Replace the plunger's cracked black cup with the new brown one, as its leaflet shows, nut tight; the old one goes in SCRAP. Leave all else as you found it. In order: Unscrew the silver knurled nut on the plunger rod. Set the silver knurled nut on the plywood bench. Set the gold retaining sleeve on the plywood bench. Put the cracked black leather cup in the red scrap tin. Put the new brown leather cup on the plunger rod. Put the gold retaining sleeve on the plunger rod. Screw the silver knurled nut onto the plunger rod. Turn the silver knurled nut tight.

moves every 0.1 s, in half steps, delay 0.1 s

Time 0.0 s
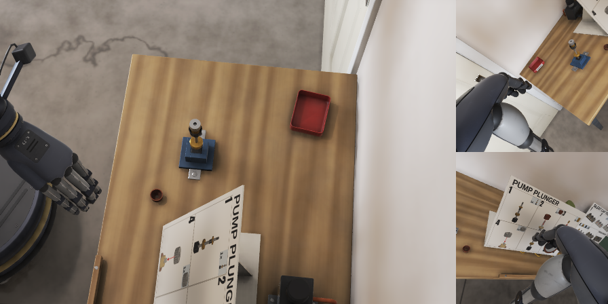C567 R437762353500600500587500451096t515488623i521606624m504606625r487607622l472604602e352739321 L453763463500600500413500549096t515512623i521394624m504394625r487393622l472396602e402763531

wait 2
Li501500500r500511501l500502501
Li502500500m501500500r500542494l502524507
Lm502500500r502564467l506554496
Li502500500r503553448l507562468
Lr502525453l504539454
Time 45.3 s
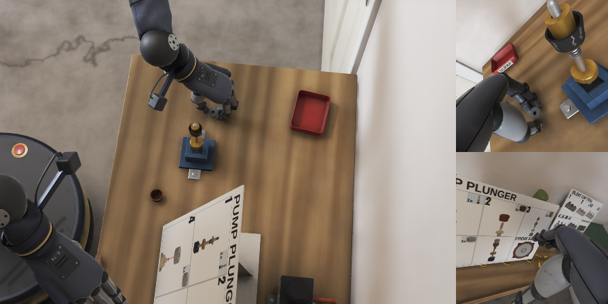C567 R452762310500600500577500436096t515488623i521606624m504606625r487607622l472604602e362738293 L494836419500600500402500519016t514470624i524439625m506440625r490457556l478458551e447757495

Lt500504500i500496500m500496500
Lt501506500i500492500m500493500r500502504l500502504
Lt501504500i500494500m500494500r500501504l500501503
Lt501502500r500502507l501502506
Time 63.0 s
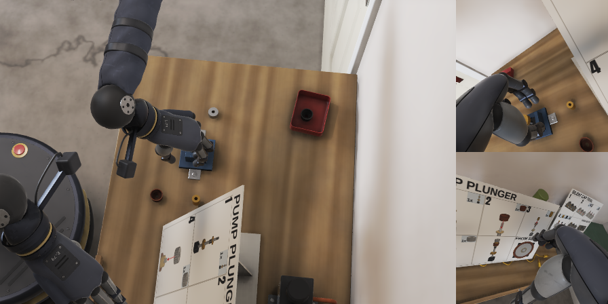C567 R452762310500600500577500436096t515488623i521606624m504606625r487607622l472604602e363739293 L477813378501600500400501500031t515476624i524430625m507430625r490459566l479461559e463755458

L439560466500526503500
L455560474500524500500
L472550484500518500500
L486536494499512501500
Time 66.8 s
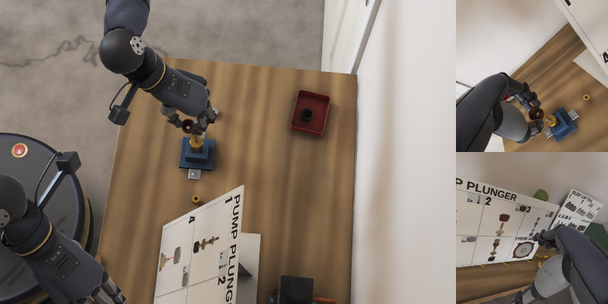C567 R452762310500600500577500436096t515488623i521606624m504606625r487607622l472604602e363739293 L485797394500600500402500519018t515471624i524438625m506438625r490459557l479459552e456749480

L509504510r500499499l500499499
hold
hold
Lr500498499
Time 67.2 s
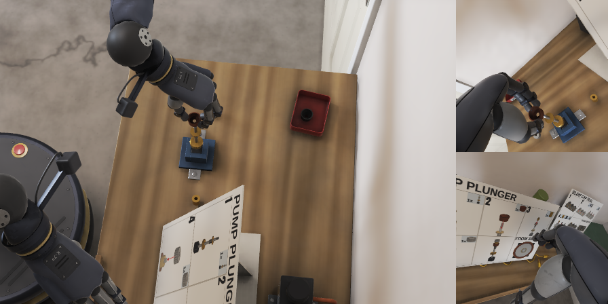C567 R452762310500600500577500436096t515488623i521606624m504606625r487607622l472604602e363739293 L486797395500600500402500519018t515471624i524438625m506438626r490458556l478458551e455749482

hold
L499504499
L500508497
L500510497
L500510497
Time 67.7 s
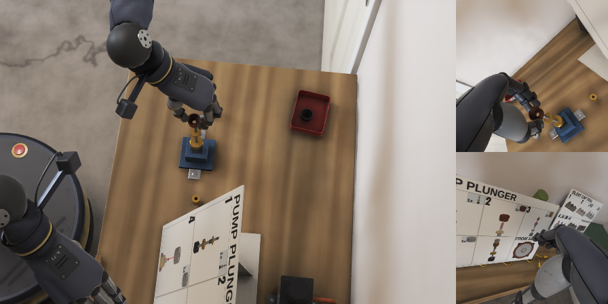C567 R452762310500600500577500436096t515488623i521606624m504606625r487607622l472604602e363739293 L486799395500600500402500519018t515471624i524438625m506438626r490457556l478458551e456750481

L500510500
L500510500
L500510500
L500510500
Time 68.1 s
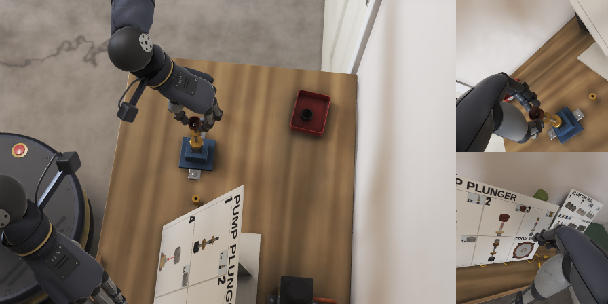C567 R452762310500600500577500436096t515488623i521606624m504606625r487607622l472604602e363739293 L486801395500600500402500519018t515471624i524438625m506438626r490457556l478458551e456751481

L500510500
L500510500
L500510500
L500510500
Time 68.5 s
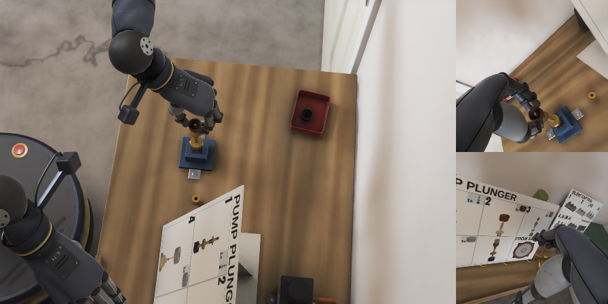C567 R452762310500600500577500436096t515488623i521606624m504606625r487607622l472604602e363739293 L486803395500600500402500519018t515471624i524438625m506438626r490457556l478458551e456751481

L500510500
L497510500
L497510500
L500510500
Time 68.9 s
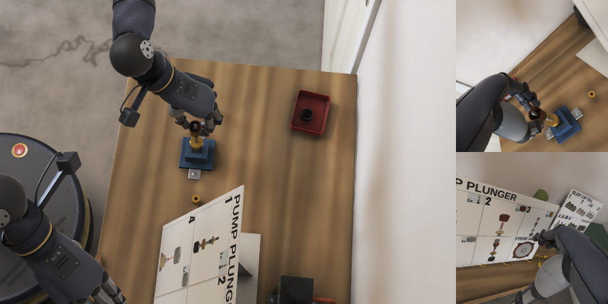C567 R452762310500600500577500436096t515488623i521606624m504606625r487607622l472604602e363739293 L486806395500600500402500519018t515471624i524438625m506438626r490457556l478458551e456752481

L500510500
L500510500
hold
hold
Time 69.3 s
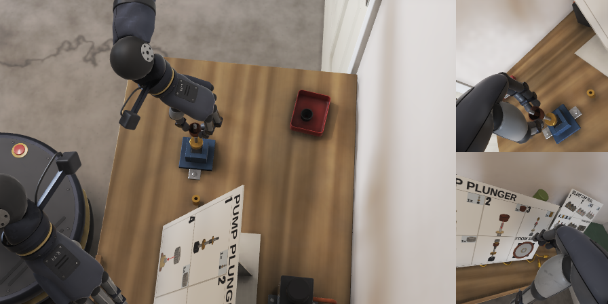C567 R452762310500600500577500436096t515488623i521606624m504606625r487607622l472604602e363739293 L486808395500600500402500519018t515471624i524438625m506438626r490457556l478458551e456753481

hold
Lt500496499i500502499m500502499
Lt500501500i500501500m500501500
Lt500502500i500498500m500498500
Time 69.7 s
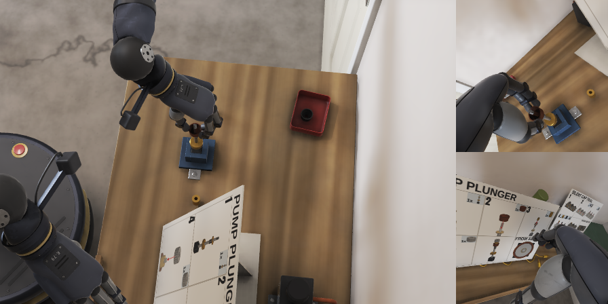C567 R452762310500600500577500436096t515488623i521606624m504606625r487607622l472604602e363739293 L486808395500600500402500519019t515471624i524437625m506437626r490457556l478458551e456753481

Lt500503500i500497500m500497500
Lt500503500i500495500m500496500
Lt500505500i500494500m500493500r500501502l500501501
Lt500503500i500495500r500504503l501503503
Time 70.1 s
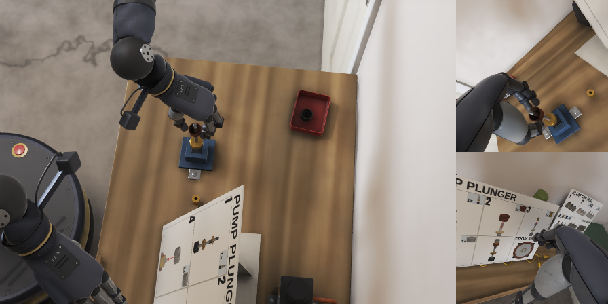C567 R452762310500600500577500436096t515488623i521606624m504606625r487607622l472604602e363739293 L486808395500600500402500519027t515475624i524433625m506433626r490457556l478458551e456753481

Lt500502500r500501505l500501504
Lr500501504l500501503
Lr500500507l500499504
L499492499r500501505l501501504
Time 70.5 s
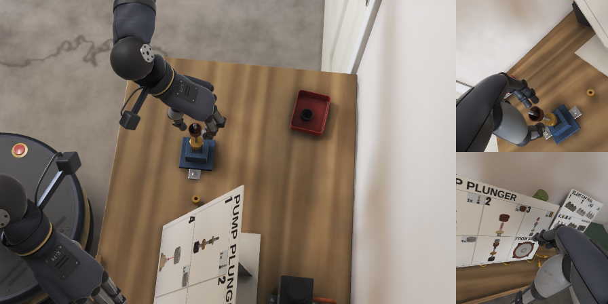C567 R452762310500600500577500436096t515488623i521606624m504606625r487607622l472604602e363739293 L486808395500600500402500519033t515477624i524430625m506429626r490459562l478460555e456753481

L499480496l501501504
L498484477t500496499i500501500m500502499
L500506452t501492499i499503500m500504499r500500499l500500499e522498453
L499534431t500498500i499500500m500501500r500500501l500500501e529504431
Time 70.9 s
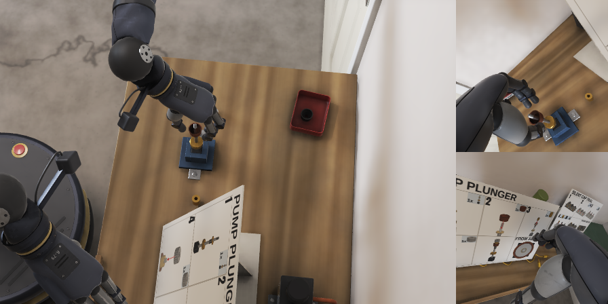C567 R452762310500600500577500436096t515488623i521606624m504606625r487607622l472604602e363739293 L486806390500600500402500519028t515474624i524431625m506431625r490460565l479461559e458752476

L500554419t500496500i500502500m500502500r500500499l500499500
L500564422t500502500m500500501r500500501l500500501
L500568435t500496499i500503499m500502499r500500499l500500499
L499560455t500501500i500499500m500501500r500500501l500500501
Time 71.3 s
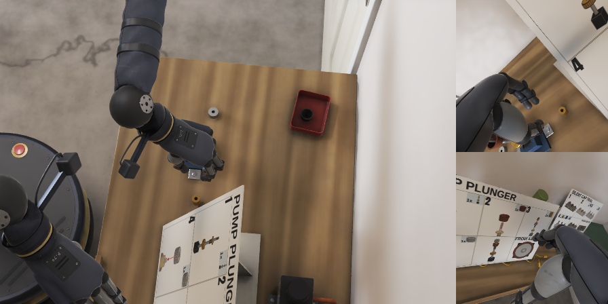C567 R452762310500600500577500436096t515488623i521606624m504606625r487607622l472604602e363739293 L486819373499600501402499519025t515472624i524433625m506432625r490460565l478461559e463757458

L498546474t500496500i500501500m500502499r499500500l501500500
L499528490t500493499i500503500m500503499r500500498l501499498
Lt501491498i499505499m500504499r500500497
L499500499t500502500i500499500m500499500r500500501l500500501
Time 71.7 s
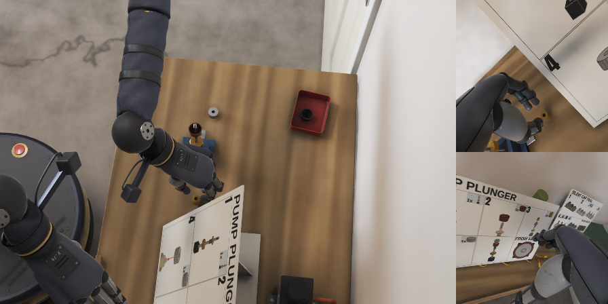C567 R452762310500600500577500436096t515488623i521606624m504606625r487607622l472604602e363739293 L486826370500600500402500519013t516464622i523436624m506436624r490460563l479460557e463761454

Lt499507502i500499501m500499502l500500502
Lm500498501r500500502
L500506500r500500501l500500501
L500514500t500501500
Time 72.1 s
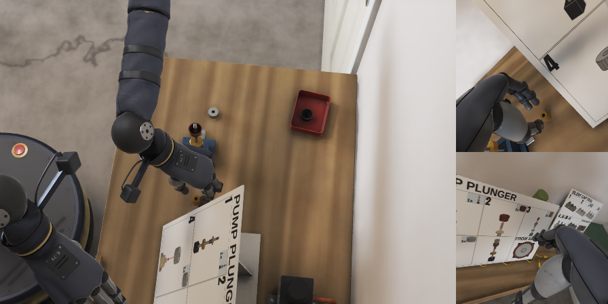C567 R452762310500600500577500436096t515488623i521606624m504606625r487607622l472604602e363739293 L486827370500600500402500519023t515472625i523434626m506434625r490460566l479460559e463761454

L501524499l500501500
L501530499e500506494
L500528500
L500520500
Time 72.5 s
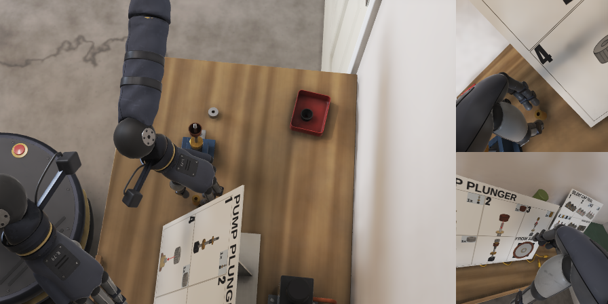C567 R452762310500600500577500436096t515488623i521606624m504606625r487607622l472604602e363739293 L486832369500600500402500519023t515472624i523434626m506434625r490460566l478461560e463763453

L499514501
hold
hold
L500500500t500496500i500505500m500504500
Lt500495500i500506500
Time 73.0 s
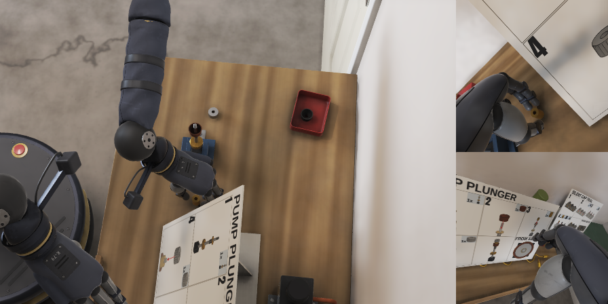C567 R452762310500600500577500436096t515488623i521606624m504606625r487607622l472604602e363739293 L486834370500600500402500519023t515472624i523434626m506434625r490460566l478461560e463764453

Lt500495500i500506500m500504500
Lt500495500i500506500m500505500
Lt500496500
Lt500498500i500502499m500505500
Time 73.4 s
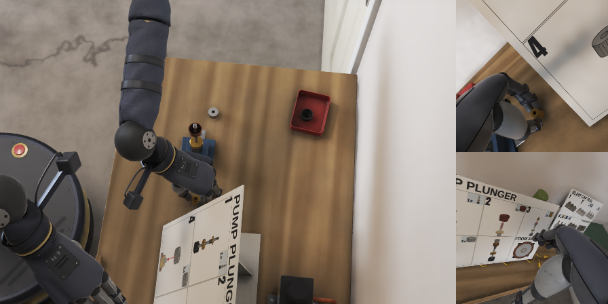C567 R452762310500600500577500436096t515488623i521606624m504606625r487607622l472604602e363739293 L486834370500600500402500519011t515467625i524441626m506440625r490460566l478461560e463764453

Lt501497499i500503499m500500499
Lt501493498i499505498m500501499r500500498l500500499
L500496500t501491497m500502498r500500497l501500497
L500480500i499505498
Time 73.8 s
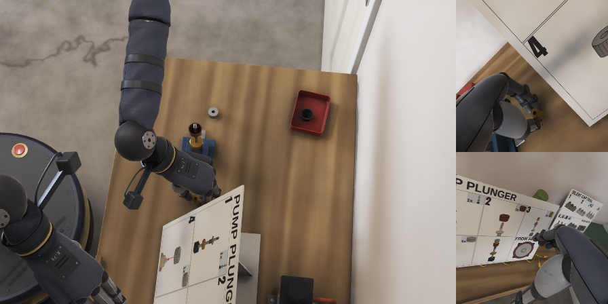C567 R452762310500600500577500436096t515488623i521606624m504606625r487607622l472604602e363739293 L486834370500600500402500519009t515466624i524442626m506441625r490460565l478461559e463763453

L500458503i499506498m500503499r500500497l501499497
L499434517r500500497l501499497
L500414530e498458540
L499408544r500500497l500500498
